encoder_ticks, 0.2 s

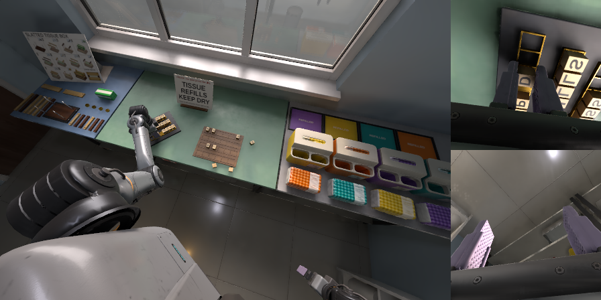R joints 8 71 -40 118 -71 -31 121, 280 -370 887, 0 0 -100, 0 100 0, 94. L joints 6 13 67 78 -11 -92 -69, 232 680 838, 0 0 -100, 22 98 0, 23. Torso joints 543. Base. Head 45 66. Camera 202 42 1653, 29 29 -91, 71 -71 0
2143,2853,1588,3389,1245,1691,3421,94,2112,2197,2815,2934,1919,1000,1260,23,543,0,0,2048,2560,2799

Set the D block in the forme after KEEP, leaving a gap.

2143,2853,1588,3389,1245,1691,3421,94,2111,2197,2814,2928,1919,1007,1260,0,543,0,0,2048,2559,2799
